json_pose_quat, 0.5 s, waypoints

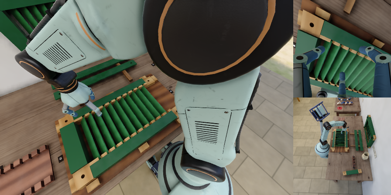R 367 235 95, 1 1 -100, -11 -99 -1, 98, tips 0 -57 147, 49 28 146, -49 29 147. Base. Head -37 56. Camera 34 167 518, 45 -33 -83, -60 -80 0
{"arm": {"position": [0.367, 0.235, 0.095], "rotation": [0.006, -0.999, 0.053, -0.005], "gripper": 0.098, "thumb": [0.000, -0.057, 0.147], "index": [0.049, 0.028, 0.146], "middle": [-0.049, 0.029, 0.147]}, "base": [0.000, 0.000, 0.000], "head": [-0.641, 0.981]}

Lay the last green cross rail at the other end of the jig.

{"arm": {"position": [0.367, 0.236, 0.095], "thumb": [0.000, -0.058, 0.147], "middle": [-0.050, 0.030, 0.146]}, "base": [0.031, -0.042, -0.035], "head": [-0.639, 0.981]}
